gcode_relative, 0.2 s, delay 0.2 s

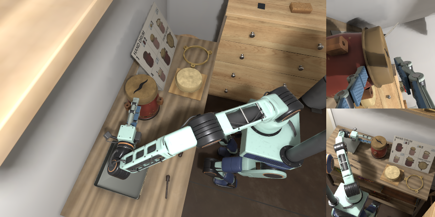R 595 109 195, 14 -99 -7, 1 -7 100, 55. Base. Camera 344 481 950, 15 -46 -88, -96 -28 -2

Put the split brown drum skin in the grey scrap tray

G91 G1 X0.5 Y-4.5 Z0.2
